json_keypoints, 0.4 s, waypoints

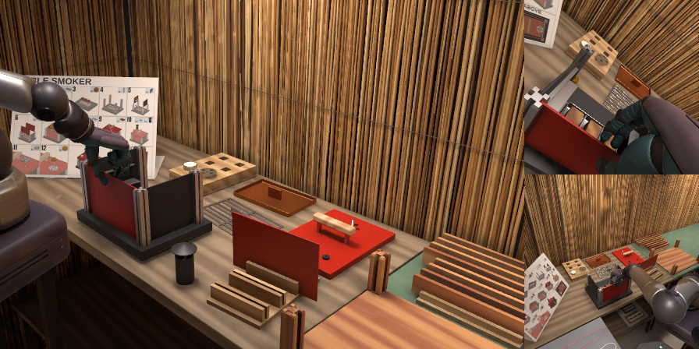R 450 71 155, 6 -5 -100, 94 -32 8, 19, tips 15 29 124, 24 63 126, 6 63 126, -10 42 57, -22 40 52. Base. Camera -473 -705 654, 84 37 -39, 41 -91 2
{"arm": {"points": [442.6, 76.9, 274.3, 432.0, 77.3, 153.2, 468.7, 64.7, 156.2], "thumb": [15.0, 29.0, 124.2], "index": [24.2, 63.0, 126.2], "middle": [5.7, 62.7, 125.7], "ring": [-9.6, 41.8, 57.5], "little": [-21.9, 40.1, 52.0]}, "base": [0.0, 0.0, 0.000]}

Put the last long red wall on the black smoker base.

{"arm": {"points": [441.4, 46.4, 309.9, 430.0, 46.7, 188.7, 468.3, 33.9, 191.8], "thumb": [15.0, 29.1, 124.0], "index": [23.8, 64.5, 124.7], "middle": [5.7, 64.7, 124.7], "ring": [-10.6, 41.5, 64.2], "little": [-21.4, 39.0, 57.3]}, "base": [0.2, 0.1, 0.000]}
